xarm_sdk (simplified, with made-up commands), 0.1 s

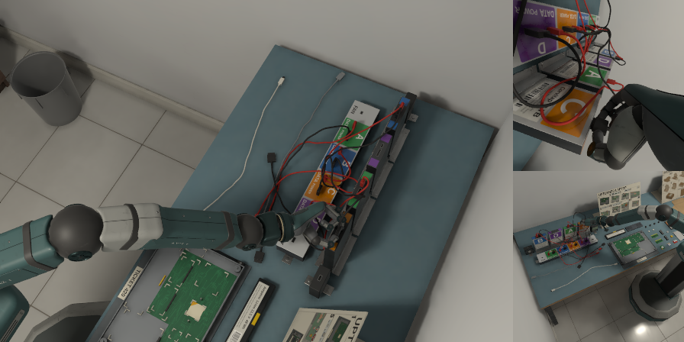R 581 -641 158, 2 -87 -49, 100 -3 9, 7, tips 13 32 106, 18 63 109, 6 45 63. Base. Camera 120 -762 1431, 37 26 -89, 45 -89 -7
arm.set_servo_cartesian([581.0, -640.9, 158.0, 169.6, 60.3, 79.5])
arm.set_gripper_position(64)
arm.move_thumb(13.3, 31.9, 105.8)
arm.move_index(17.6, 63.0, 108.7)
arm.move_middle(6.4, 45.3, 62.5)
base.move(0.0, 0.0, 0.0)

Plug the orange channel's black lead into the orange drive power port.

arm.set_servo_cartesian([582.1, -640.0, 141.6, 172.6, 60.2, 82.6])
arm.set_gripper_position(0)
arm.move_thumb(20.6, 56.5, 90.2)
arm.move_index(23.6, 36.6, 90.1)
arm.move_middle(6.4, 45.4, 62.4)
base.move(0.1, 0.0, 0.0)
